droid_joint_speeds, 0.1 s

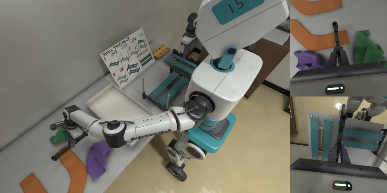R joints 121 60 -106 127 -72 89 64, 348 -236 222, 0 1 -100, 0 100 1, 14. L joints 94 59 -118 57 -100 68 -91, 514 651 67, 3 40 -91, 100 -7 0, 14. Torso joints 370. Base. Camera -21 598 960, 39 -43 -81, -76 -65 -2

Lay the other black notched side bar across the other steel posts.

[0.00, 0.01, 0.00, 0.01, 0.00, 0.00, 0.00, 0.67, 0.36, 0.10, 0.01, 0.79, -0.18, 0.67, 1.12, 1.00, 0.000, 0.000, 0.000, 0.00]
